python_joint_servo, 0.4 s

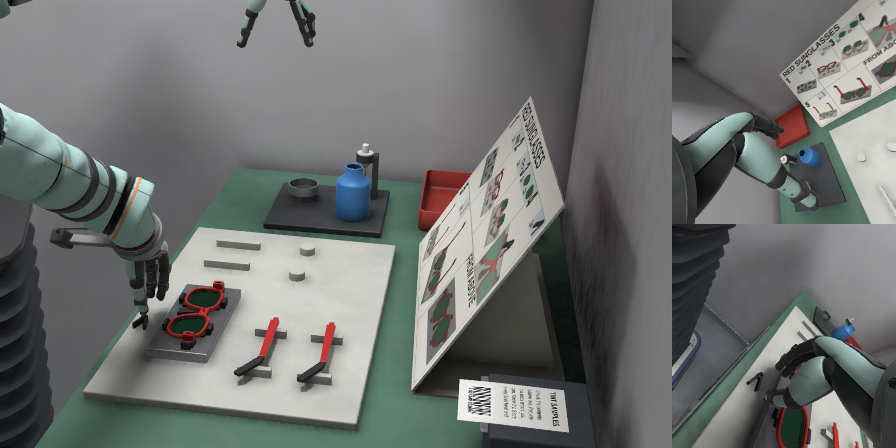R joints 83 89 -107 131 87 -22 -4, 356 -219 875, 0 0 -100, 40 92 0, 27, tips 13 19 105, 20 59 105, 5 59 105. L joints 108 43 -67 90 105 -108 104, 558 33 1156, 0 0 -100, -100 0 0, 81, tips 13 10 103, 18 -89 104, 3 -90 105. Torso joints 245. Base. Camera 370 -1304 1472, 19 89 -41, 98 -20 3
right.servo_j([1.457, 1.549, -1.862, 2.293, 1.522, -0.387, -0.073])
right.gripper.move(0.027)
right.move_thumb(0.013, 0.019, 0.105)
right.move_index(0.020, 0.059, 0.105)
right.move_middle(0.005, 0.059, 0.105)
left.servo_j([1.880, 0.748, -1.174, 1.570, 1.841, -1.877, 1.819])
left.gripper.move(0.081)
left.move_thumb(0.013, 0.010, 0.103)
left.move_index(0.018, -0.089, 0.104)
left.move_middle(0.003, -0.090, 0.105)
torso.move(0.245)
base.move(0.000, 0.000, 0.000)

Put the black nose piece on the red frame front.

right.servo_j([1.416, 1.529, -1.851, 2.298, 1.404, -0.375, 0.021])
